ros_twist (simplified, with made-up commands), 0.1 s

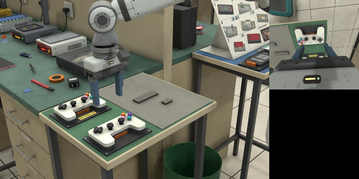R 370 616 137, 0 0 -100, -20 98 0, 70. Camera -395 972 569, 78 -45 -44, -51 -86 -3

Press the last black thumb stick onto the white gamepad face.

twist: {linear: {x: 0.000, y: 0.000, z: 0.000}, angular: {x: 0.00, y: 0.00, z: 0.00}}
gripper: {position: 0.070}
